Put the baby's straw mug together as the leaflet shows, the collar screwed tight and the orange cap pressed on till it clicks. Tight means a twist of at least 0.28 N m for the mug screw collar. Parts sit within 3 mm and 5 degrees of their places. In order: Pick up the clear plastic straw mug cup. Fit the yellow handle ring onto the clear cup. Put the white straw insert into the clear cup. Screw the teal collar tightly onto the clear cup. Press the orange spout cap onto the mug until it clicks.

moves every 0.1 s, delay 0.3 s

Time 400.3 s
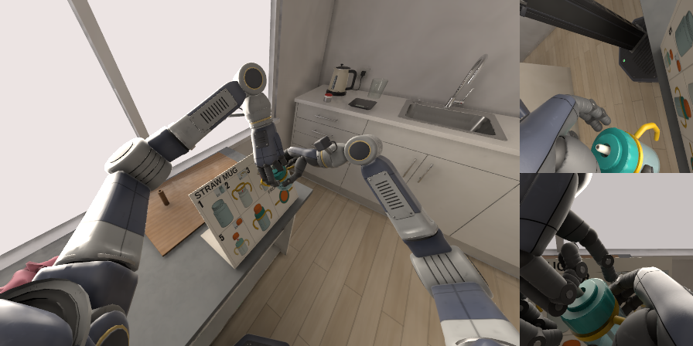C540 R514590352444582491461483591052t515514624i521582625m504582625r488579622l473576609e592597282 L508581348543586529502468595072t515497624i523410625m506411625r490459564l478461558e434557321 E510540

R500500495508516505500 L499498497480459485500e466531485
R500500496508516505500 L499498498480458485500
R500500496508516506500 L500499498480458485500e466527478
R499500496508516506500 L500500499480459484500
R499501496508516505500 L500500499479459485500e470517476
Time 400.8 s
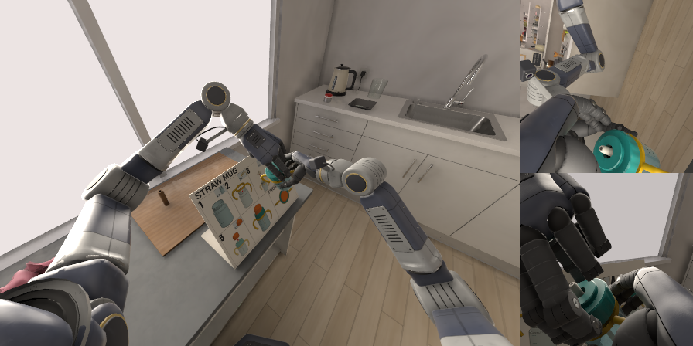C540 R514591352439577519489468594052t515514624i521582625m504582625r488579622l473576609e593607273 L508580347543585530434506575071t515496624i523410625m506411625r490459565l479461559e418570316 E510540

R499501496507515505500 L501499499480461486500
R500500497506513505500 L501499499483465487500
R500500498506512504500 L501499499485469488500
R501500497506512503500 L500500499485470490500
R500500497506511503500 L500500498485471490500e497496498
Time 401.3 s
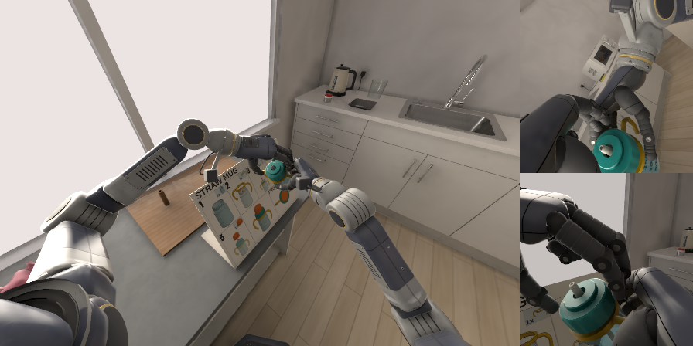C540 R514591351440565547520456587052t515514624i521582625m504582625r488579622l473576609e584621265 L508580348543585531410544501071t515496624i523410625m506411625r490459566l479461559e401580305 E510540

R500501497506511504500 L501499498486471490500
R499501498506512504500 L501499499485469489500
R499501498506514505500e482509491 L501499500483465488500
R499501497507515505500 L501499501481461487500
R499501497508515505500 L501500501480459486500
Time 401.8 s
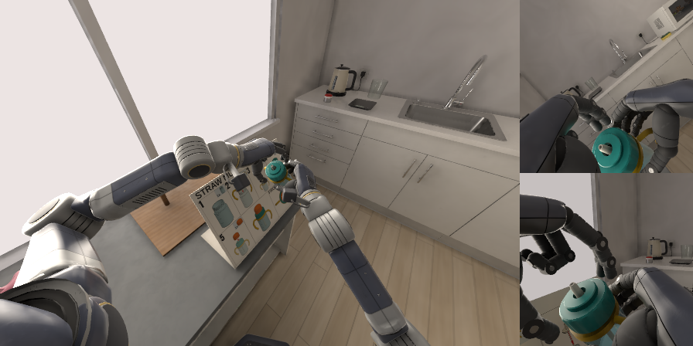C540 R514591351448555566542449575052t515514624i521582625m504582625r488579622l473576609e573629257 L508580348542585531436552443071t515496624i523410625m506411625r490459566l479461559e397578302 E510540

R499501497507515505500 L501502501481461487500e545494527
R499500498506513504500 L501503501483465489500
R500499498506510503500 L502503500486472492500
R500500498504507503500 L502502500490481495500
R499500498502504502500 L501502499494489497500t500491500i500508500m500508500
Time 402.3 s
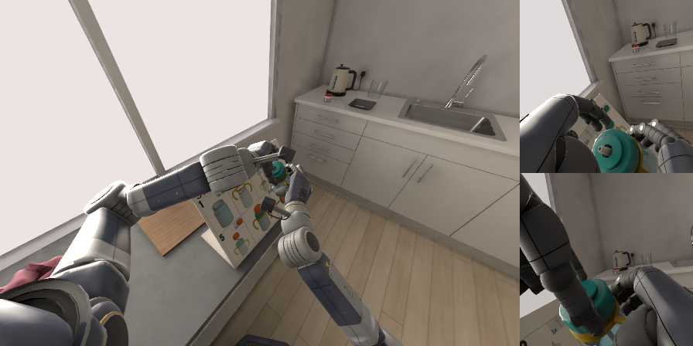C540 R514591351464541584565446554052t515514624i521582625m504582625r488579622l473576609e563633253 L508580349542585530505531405071t515496624i523410625m506411625r490459566l479461559e415580314 E510540

L500501499t500487500i500512500m500512500e505497502
L500501499499499500500t500487500i500512500m500512500
Lt500501500
Lt501487499m500505499r500500499l500500499
Lt502470494i499510498m499511496r500500497l500500498
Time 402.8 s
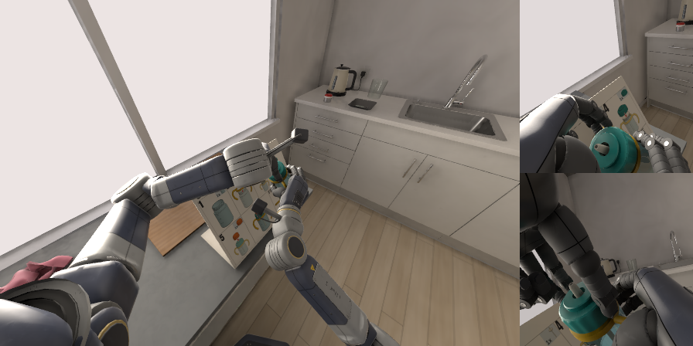C540 R514591351471536589571446545052t515514624i521582625m504582625r488579622l473576609e560633254 L509581349542586530531517406055t515489624i523419625m506419626r490459566l479461559e427579319 E510540

Lt503456488i499516497m499517494l500500497
Lt503459489i498518497r500500497
Lt503458488i498522496m500522494r500500497l501499497
R501499499 L500499499501502501500
R501498499500498499500 L500499499503506502500t503458487r500500497l501499498
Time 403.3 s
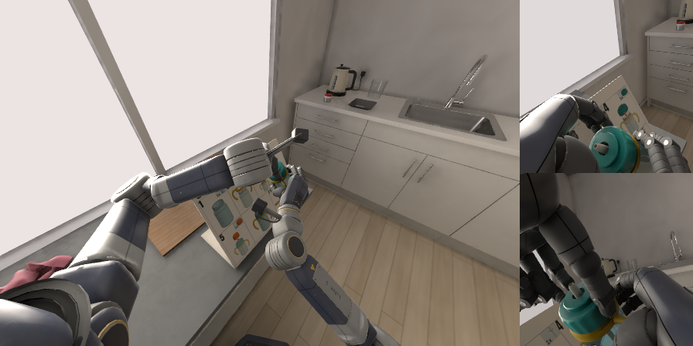C540 R514591351471536589571446545052t515514624i521581625m504582625r488579622l473576609e560633254 L509581349542586529530517406052t515486624i524420625m506419625r490460563l479461556e427578319 E510540

R501498499498495498500 L500500499506512504500i498521496l500500498
R501499499496492498500 L500500499510520507500r499499497l500500498
R502498500495489497500 L500500499513528509500e464506483
R502498500494487496500 L499500499515534511500
R502497500494486495500 L499500499517537512500r500499498l500499499e457506474
R502497500494486495500 L500500499518538512500
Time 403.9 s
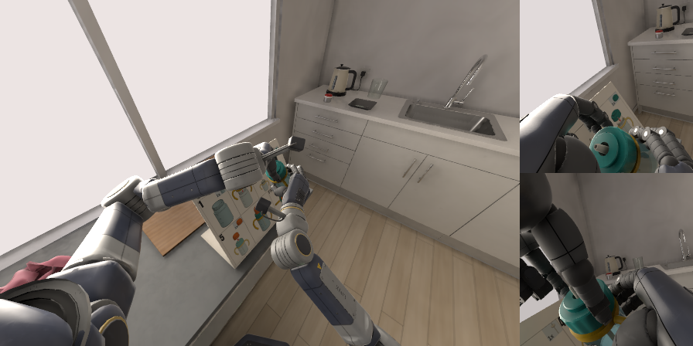C540 R514591351466540585567446551052t515514624i521581625m504582625r488579622l473576609e561633253 L509581349541586529512527404052t515487624i523421625m506420625r490459559l479460553e421580316 E510540

R502497500494486496500 L500500499517536511500
R502497500494487496500 L500500499515533510500e476480485
R502497500495489496500 L500500499513530510500
R502497500495489496500e522487513 L500500500513529509500
R502497500495489496500 L500500500513529509500
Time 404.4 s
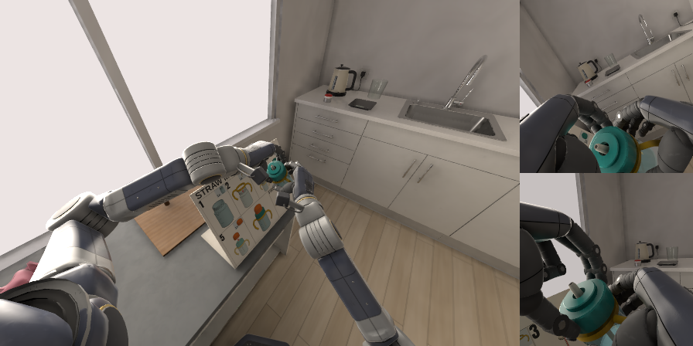C540 R514591352450552569546449572052t516514624i521582625m504582625r488579622l473576609e569632255 L509582349542586528445549432052t516487624i523421625m506420625r490458556l478459551e401581304 E510540

R501498501495488496500 L500500500514530510500
R501498501494487496500t501542486r500495499 L500500500515534511500
R502498500494486496500 L501499500516537512500
R502498500494486496500 L501499499517538513500
R501498501493485495500e523474516 L501499499518538513500e530486523
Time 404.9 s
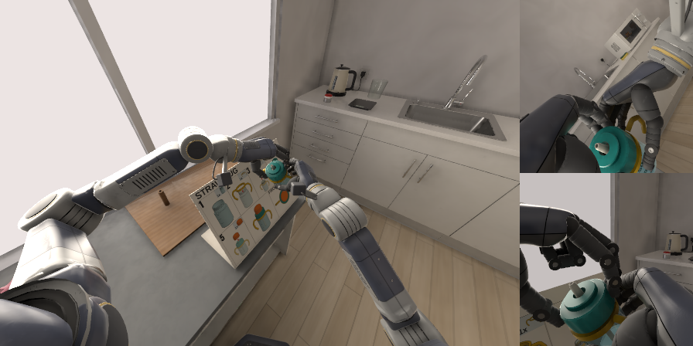C540 R514591352441563551525454585052t516514624i521582625m504582625r488579622l473576609e579625262 L509582349542587528413547485052t516486624i523420625m506420625r490458556l478459551e398576303 E510540

R500498501493485495500 L501499499518539513500
R500498500494486496500 L501499499517537512500
R500498500494488496500 L501499498515533511500e530475517
R500498500495489497500 L501499498512528510500e524473512
R499498499497492498500 L500499498509520507500
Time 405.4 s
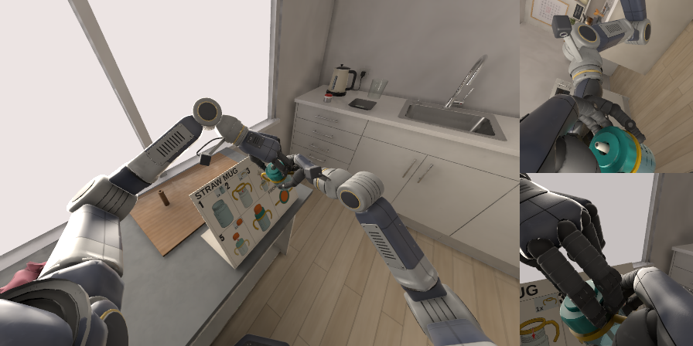C540 R514591352437573526497464593052t516514624i521582625m504582625r487579622l473576609e591612270 L509582349541587527421519559052t516486624i523420625m506420625r490458556l478459551e413574314 E510540

R499498499498495499500 L500499498505512504500
L500499499502506502500t501458487r500499499l500499499
hold
hold
R499499499500498499500t500542486m501486497 L500500498502505502500
